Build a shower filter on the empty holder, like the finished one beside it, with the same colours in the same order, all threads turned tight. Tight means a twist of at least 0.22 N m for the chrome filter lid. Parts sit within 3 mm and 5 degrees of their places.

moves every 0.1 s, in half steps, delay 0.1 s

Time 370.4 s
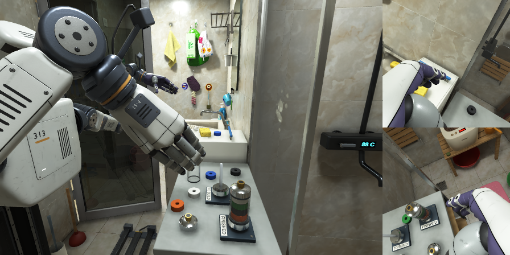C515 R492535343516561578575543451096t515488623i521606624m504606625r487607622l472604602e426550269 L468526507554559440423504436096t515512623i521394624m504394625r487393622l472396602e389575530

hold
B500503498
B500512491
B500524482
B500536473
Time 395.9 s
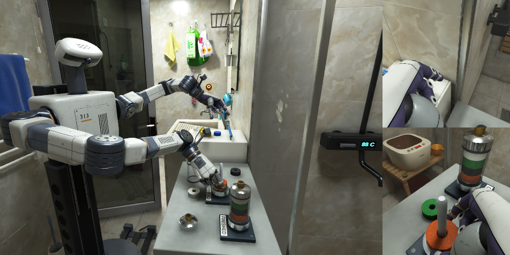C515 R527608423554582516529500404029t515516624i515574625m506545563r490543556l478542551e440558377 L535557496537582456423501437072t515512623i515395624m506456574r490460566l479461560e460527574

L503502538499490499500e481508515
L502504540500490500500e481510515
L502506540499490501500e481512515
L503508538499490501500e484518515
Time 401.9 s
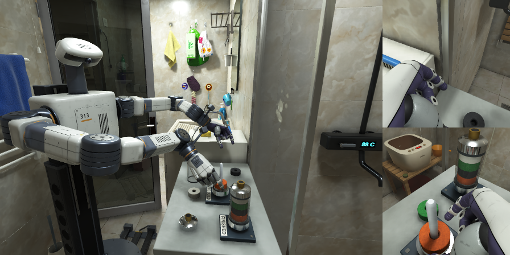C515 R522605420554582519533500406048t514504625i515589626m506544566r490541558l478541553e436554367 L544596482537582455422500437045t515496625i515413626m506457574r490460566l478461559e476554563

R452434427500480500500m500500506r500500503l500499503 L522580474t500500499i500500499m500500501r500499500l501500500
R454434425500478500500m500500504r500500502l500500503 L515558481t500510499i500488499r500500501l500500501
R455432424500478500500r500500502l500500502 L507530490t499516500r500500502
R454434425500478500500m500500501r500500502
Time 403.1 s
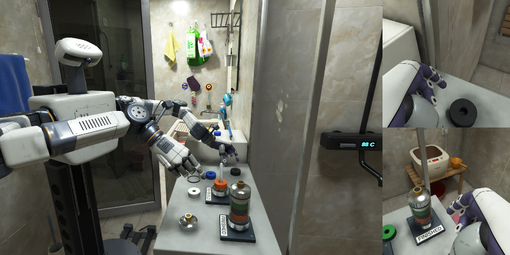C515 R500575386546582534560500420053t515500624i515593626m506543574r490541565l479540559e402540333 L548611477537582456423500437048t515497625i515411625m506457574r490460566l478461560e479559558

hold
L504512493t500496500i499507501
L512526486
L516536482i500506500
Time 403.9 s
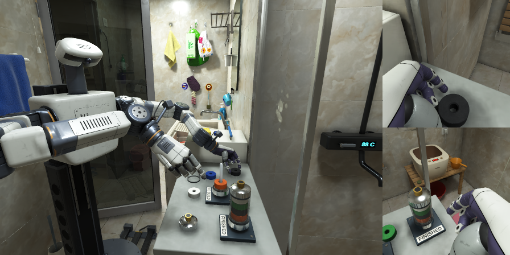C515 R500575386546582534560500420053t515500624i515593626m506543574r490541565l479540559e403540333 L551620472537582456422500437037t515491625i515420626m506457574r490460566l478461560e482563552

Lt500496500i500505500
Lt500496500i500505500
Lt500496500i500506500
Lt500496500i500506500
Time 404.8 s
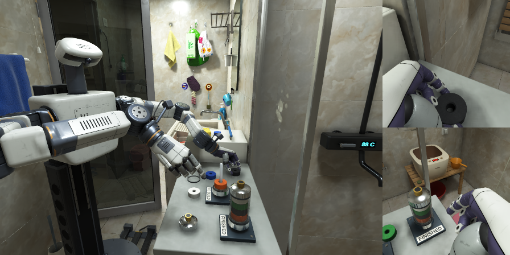C515 R500575386546582534560500420053t515500624i515593626m506543574r490541565l479540559e403540333 L552621472537582456423501437028t515485624i515428626m506457572r490460564l479461558e483563551

L488470481m500500497r500500497l501500498
L477446464i502518496m500500497l500500498
L467430445m500500497r500500497l500500498
L462424431
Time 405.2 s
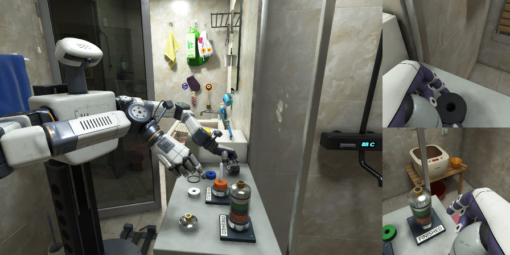C515 R500575386546582534560500420053t515500624i515593626m506543574r490541565l479540559e403540333 L549613467537582455422501437027t515485624i515428626m506457568r490460561l479461555e485561548

L461422424m500500497r500499497l500499498e529478450
L461422424e531474440
L461422424m500500497l500499498e530474436
L459426425m500499498r499499498e527474433
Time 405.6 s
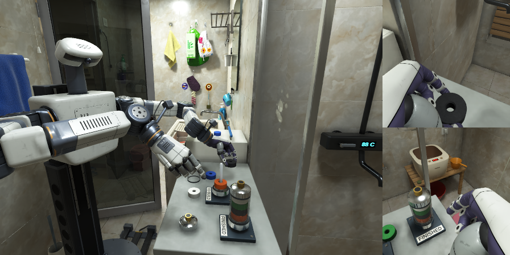C515 R500575386546582534560500420053t515500624i515593626m506543574r490541565l479540559e403540333 L540597452537582456423501437027t515485624i515428626m506457565r490459558l479460553e491557537

L459426425
L465436434
L473452448m500499499r500498499l500499499
R500500500 L484468469
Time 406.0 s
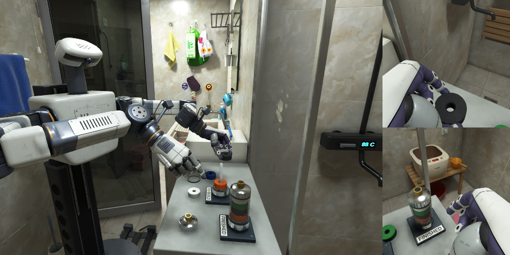C515 R500575386546582534560500420053t515500624i515593626m506543574r490541565l479540559e403540333 L532583437537582456423501437028t515485624i515428626m506456563r490459556l478459551e495552523

L493486487
hold
hold
hold
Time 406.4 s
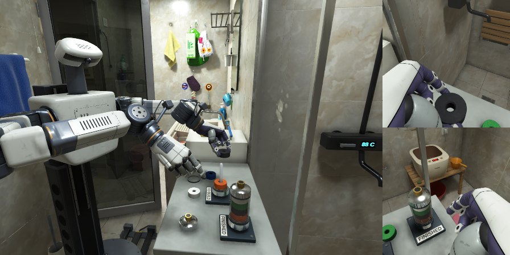C515 R500575386546582534560500420053t515500624i515593626m506543574r490541565l479540559e402540333 L531580434537582456423501437028t515485624i515428626m506455563r490457556l478458551e495551521

L492502477
L484506457
L483512450e505500451
L485518459501500501500
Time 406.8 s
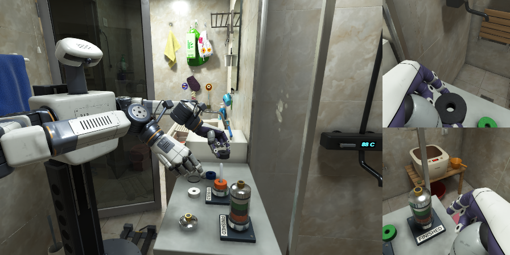C515 R500575386546582534560500420053t515500624i515593626m506543574r490541565l479540559e402540333 L529581429537582455422500437028t515485624i515428626m506455563r490457556l478458551e496552515

L492522477
L496530493
L500546500
L500562500
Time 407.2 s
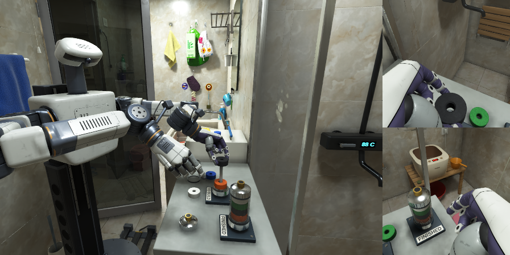C515 R500575386546582534560500420053t515500624i515593626m506543574r490541565l479540559e402540333 L527586425536582456423500437028t515485624i515428626m506455563r490457556l478458551e496555511

L500570500e497528503
L500570500
L500554500
L500536500
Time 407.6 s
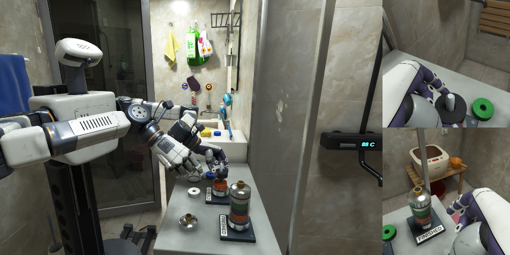C515 R500575386546582534560500420053t515500624i515593626m506543574r490541565l479540559e402540333 L528600425536582456423500437028t515485624i515428626m506455563r490457556l478458551e495561512

L500516500
hold
hold
hold
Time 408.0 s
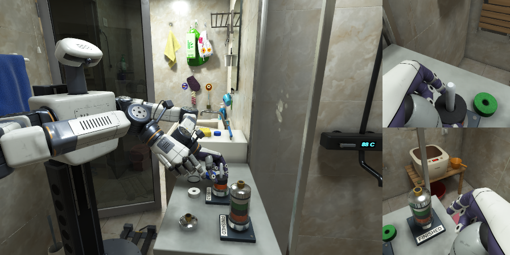C515 R500575386546582534560500420053t515500624i515593626m506543574r490541565l479540559e402540333 L528603425536582456422500437028t515485624i515428626m506455563r490457556l478458551e495562512

L499500501t501491499i501509498
Lt500499500i500500501
L497502503t500502500i500498500
L498500504500502500500t500504500i500496500
L497498506501508499500t500510500i500487499m500501503r500501502l500501501
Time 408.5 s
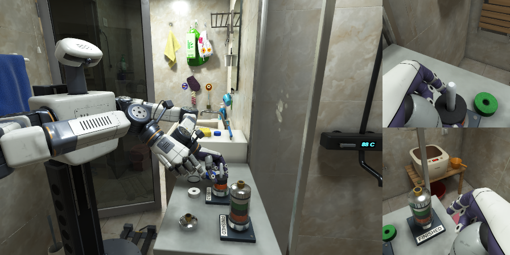C515 R500575386546582534560500420053t515500624i515593626m506543574r490541565l479540559e402540333 L527603425536582456422500437031t515487624i515426626m506455563r490457556l478458551e495562512

L497494508504518499500t500514500i500483499m500501506r500503503l501503503
L498494510507528499500t500507500i500488500r500502506l501502505
L503494509509534497500t500501500i500495500m500500506r500501504e498482544
L506496506507536496500m500500506l500500502e496480545
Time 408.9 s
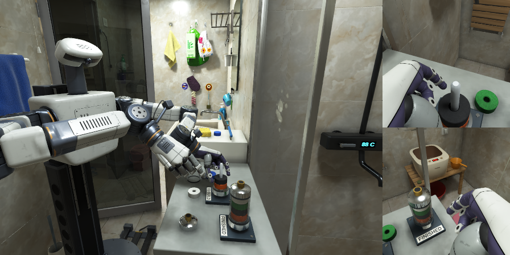C515 R500575386546582534560500420053t515500624i515593626m506543574r490541565l479540559e402540333 L527603427530583454414503449050t515498624i515410626m506456568r490460560l479461555e495560519

L506498506507538496500r500500502l500499503
L507500504510538496500
L507498504510538496500r500500502
L508498503509538497500r500500502l500500501
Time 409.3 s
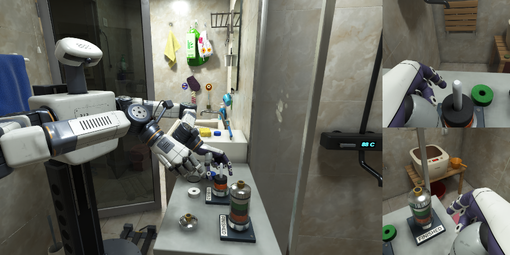C515 R500575386546582534560500420053t515500624i515593626m506543574r490541565l479540559e402540333 L527602427520586453404509474048t515496625i515410626m506456574r490460563l478460558e493557528

L510498504509538497500r500500502
L510498504507538496500r500500502l500501501e492482532
L510500502507538496500r500500502
L513498502509538497500
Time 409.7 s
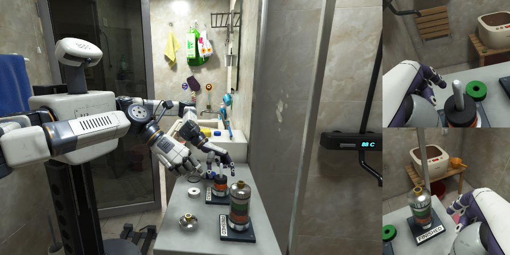C515 R500575386546582534560500420053t515500624i515593626m506543574r490541565l479540559e402540333 L529602428509588454401512502048t515496625i515410626m506456574r490460565l478461559e492554534

L513498502509538497500l501500501
L514498500509538497500
L513500499510536496500
L516498499510538496500
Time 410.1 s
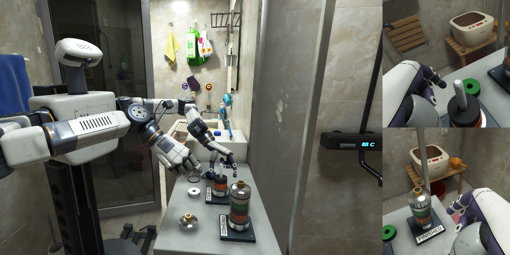C515 R500575386546582534560500420053t515500624i515593626m506543574r490541565l479540559e402540333 L531602428499591459405512530048t515496625i515410626m506456574r490460566l479461560e491551537

L516500496509538497500e503474497
L519498493507538496500
L517500492509538495500
L517500489510538496500
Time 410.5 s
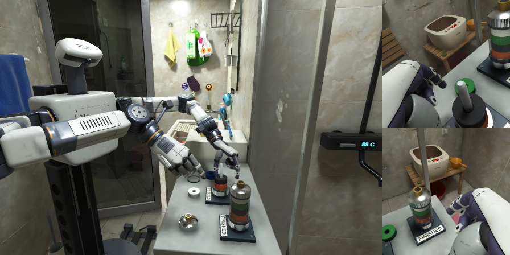C515 R500575386546582534560500420053t515500624i515593626m506543574r490541565l479540559e402540333 L534602428491594466417512555048t515496625i515410626m506456574r490460566l479461560e492547535

L519500485509538497500
L520502483509538497500
L520504481510538496500
L519504476510540496500
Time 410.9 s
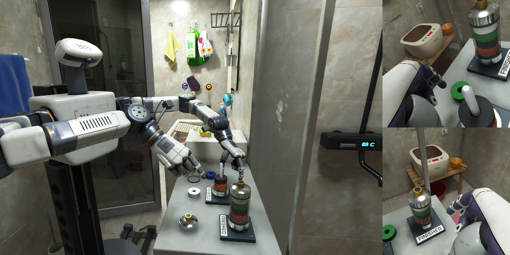C515 R500575386546582534560500420053t515500624i515593626m506543574r490541565l479540559e402540333 L538602425485596475435509575048t515496625i515410626m506456574r490460566l479461560e494548528

L518508472509540495500
L518510466509538495500
L518514461510538496500
L517518454509538497500
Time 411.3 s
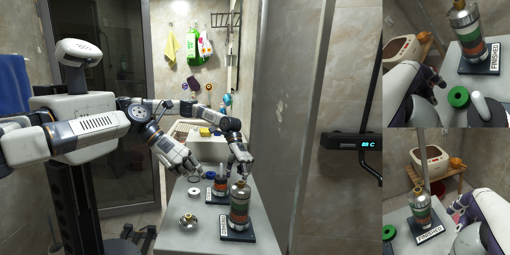C515 R500575386546582534560500420053t515500624i515593626m506543574r490541565l479540559e403540333 L542604419483597486458505591048t515496625i515410626m506456574r490460566l479461560e496553513

L512522452507536496500
L508524456507530496500
L506520466506522497500
L505512482503512497500
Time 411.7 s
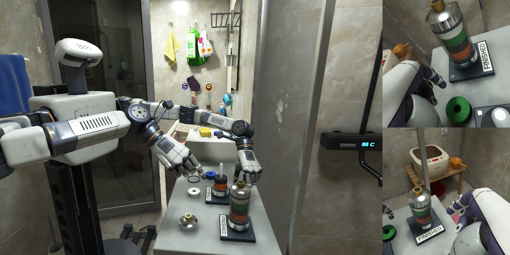C515 R500575386546582534560500420053t515500624i515593626m506543574r490541565l479540559e403540333 L544608410482598496481501598048t515496625i515410626m506456574r490460566l479461560e495557494

hold
hold
hold
L500500500
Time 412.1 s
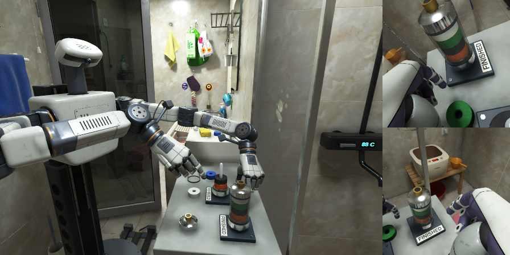C515 R500575386546582534560500420053t515500624i515593626m506543574r490541565l479540559e402540333 L545609409483598497485500599048t515496625i515410626m506456574r490460566l479461560e494557492

L500508500t500496500i500504500
L500524500
L500536500t500496500i500504500
L501542499t500496500i500504500
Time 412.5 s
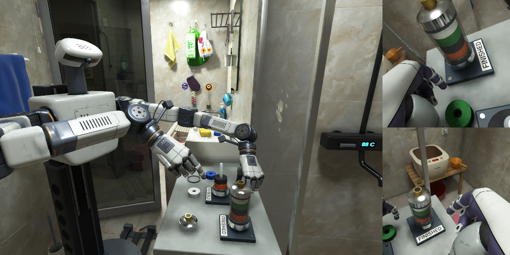C515 R500575386546582534560500420053t515500624i515593626m506543574r490541565l479540559e402540333 L544612409483598497485500599043t515493625i515414626m506456574r490460566l479461560e494559491

L501540499i500504500e496514487
L500534500t500497500i500504500
L500520500t500497500i500505500
L500510500t500497500i500505500
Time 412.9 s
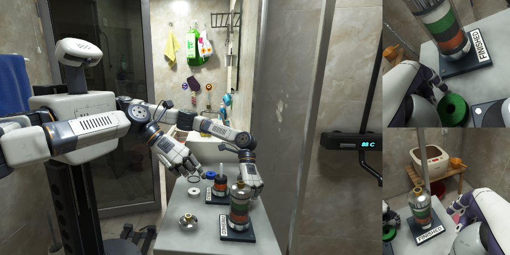C515 R500575386546582534560500420053t515500624i515593626m506543574r490541565l479540559e402540333 L545620409483598497485500599037t515490625i515418626m506456574r490460566l479461560e493562489

Lt500497500i500505500
Lt500496500i500505500
Lt500496500i500505500
Lt501496500i500506500
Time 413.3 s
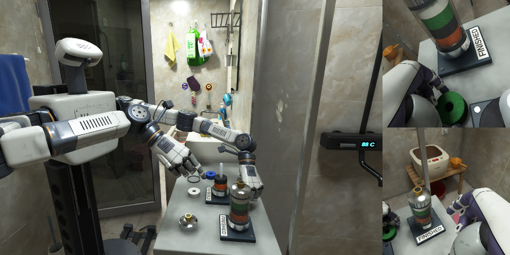C515 R500575386546582534560500420053t515500624i515593626m506543574r490541565l479540559e402540333 L545621409483598497484500599031t515486625i515424626m506456574r490460566l479461560e493562489

Li500504499
Lt501491499i501509498m500500498r500500497l500500498
Lt501484498i502514497m500500497
L499496501500498500500i502515497m500500497r500500497l501500497
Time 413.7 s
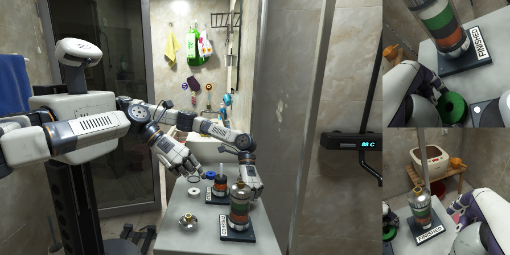C515 R500575386546582534560500420053t515500624i515593626m506543574r490541565l479540559e402540333 L545621409483598497484500599029t515485625i515426625m506456573r490460565l479461559e493562489

L494474500500492500500t500483497i501516497m500500497r500500497l501499497
L492446500500484500500m500500497r500500497
L489416503500476500500m500500497r500500497l500500498
L488396508500470500500i503517496m500500497r500500497l500500498e513432563
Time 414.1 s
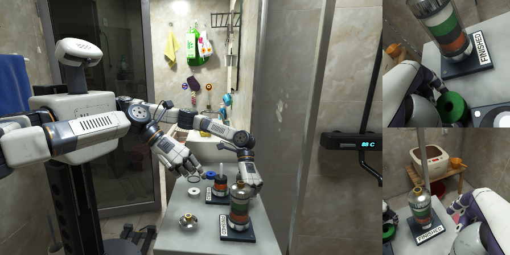C515 R500575386546582534560500420053t515500624i515593626m506543574r490541565l479540559e402540333 L544613409483598496477500597027t515484624i514426625m506456569r490460561l479460555e495556497

Re500500500 L488388514500466500500e508420561
L488390522499462501500m500500497r500499497l500499498e503418561
L482400528500462503500
L474410533500462503500i501516497m500500497l500499498
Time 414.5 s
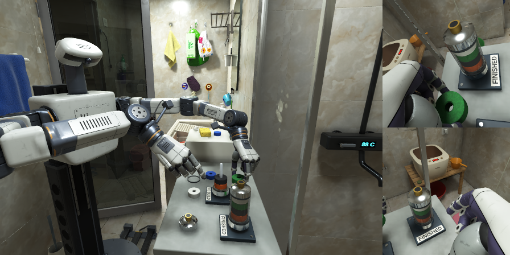C515 R500575386546582534560500420053t515500624i515593626m506543574r490541565l479540559e402540333 L541591412485598491453501588028t515484624i516427625m506456565r490459558l479460553e496540510

L459434539500462500500m500499498r499499498
L449458543500464500500
L448486538500472503500
L455504531500480503500r500498499l500499499
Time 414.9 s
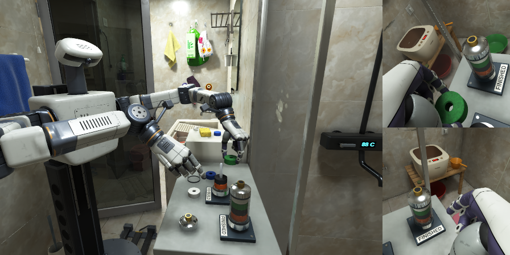C515 R500575386546582534560500420053t515500624i515593626m506543574r490541565l479540559e402540333 L533579420488598488432501574028t515484624i515426625m506455563r490458556l478459551e493530523

L473510518e492488524
L491504505500496500500
L499500499
hold
